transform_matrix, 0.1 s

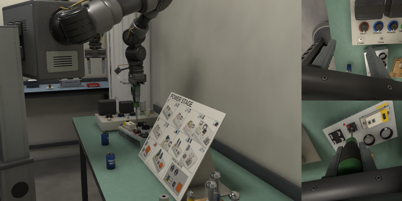R 448 -71 209, 0 0 -100, 36 93 0, 29. L 438 271 311, 0 0 -100, 82 -57 0, 60. Base. Camera -441 -1248 490, 63 76 -19, 77 -64 -1
right matrix: -0.934 0.357 0.000 0.448 0.357 0.934 0.001 -0.071 0.001 0.001 -1.000 0.209; gripper: 0.029
left matrix: 0.572 0.820 0.002 0.438 0.820 -0.572 0.001 0.271 0.002 0.001 -1.000 0.311; gripper: 0.060
base: 0.000 0.000 0.000

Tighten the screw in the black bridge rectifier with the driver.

right matrix: -0.890 0.456 0.000 0.448 0.456 0.890 0.001 -0.071 0.001 0.001 -1.000 0.201; gripper: 0.000
